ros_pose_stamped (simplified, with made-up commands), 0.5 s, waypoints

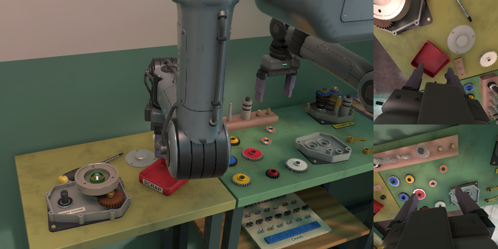R 429 -221 156, 0 0 -100, 0 -100 0, 94. L 354 167 98, 1 0 -100, 86 -52 1, 58. Base. Camera -480 511 682, 78 -38 -50, -41 -91 5
right_pose: {position: {x: 0.4285, y: -0.2207, z: 0.1561}, orientation: {x: -1.000, y: 0.000, z: 0.000, w: 0.000}}
right_gripper: {position: 0.0940}
left_pose: {position: {x: 0.3545, y: 0.1671, z: 0.0981}, orientation: {x: 0.871, y: 0.491, z: 0.002, w: 0.003}}
left_gripper: {position: 0.0579}
base: {forward: 0.0000, left: 0.0000, turn_left: 0.000}

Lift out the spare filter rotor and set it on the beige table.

right_pose: {position: {x: 0.4284, y: -0.2206, z: 0.1563}, orientation: {x: -1.000, y: 0.000, z: 0.000, w: 0.000}}
left_pose: {position: {x: 0.3327, y: 0.2821, z: 0.1103}, orientation: {x: 0.982, y: 0.188, z: 0.003, w: -0.001}}
base: {forward: 0.0000, left: 0.0002, turn_left: 0.000}
